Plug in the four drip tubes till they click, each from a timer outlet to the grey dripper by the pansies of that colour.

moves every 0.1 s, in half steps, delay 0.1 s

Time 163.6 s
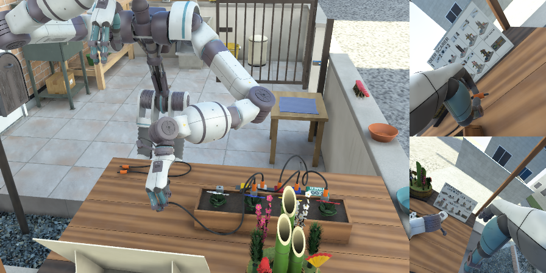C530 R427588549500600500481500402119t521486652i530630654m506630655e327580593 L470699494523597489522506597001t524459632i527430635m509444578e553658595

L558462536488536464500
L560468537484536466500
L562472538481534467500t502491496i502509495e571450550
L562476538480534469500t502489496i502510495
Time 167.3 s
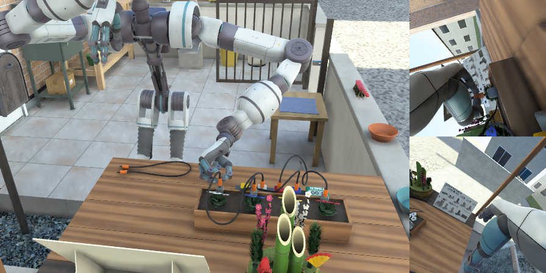C530 R427588549500600500481500402119t521486652i530630654m506630655e327580593 L514692516530529409593511535002t524459633i527430635m509444578e599624641

L500502500t502487494i502513493
L500506500500500504500t503486493i503514492
L500510500498500508500t503486494i503513493
L500514500496500507500t503483492i503516491
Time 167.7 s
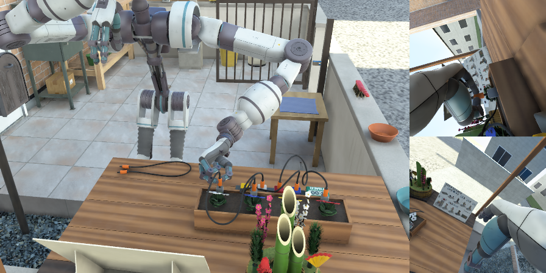C530 R427588549500600500481500402119t521486652i530630654m506630655e327580593 L514693516530530409593513535001t524458632i529431635m509444579e599624641

L500518500496500507500t503480490i501519489
L501516498497500510500t504477488i503521487
L501518498497500510500t506475486i505523485
L501522498496500507500t507472484i505525483m500500499
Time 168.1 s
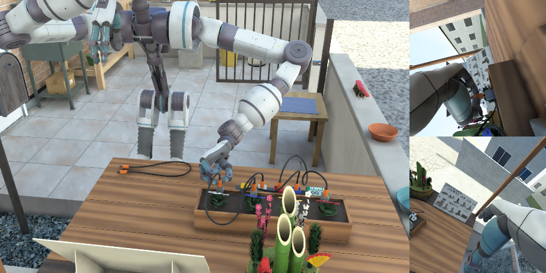C530 R427588550500600500481500402119t521486652i530630654m506630655e327580593 L514694516528529408592520534000t522458633i528431635m509444579e598626641

L501524498498500508500t508472483i506526482
L501526498498500508500t508472483i506527481
L501528498498500508500
L501528498
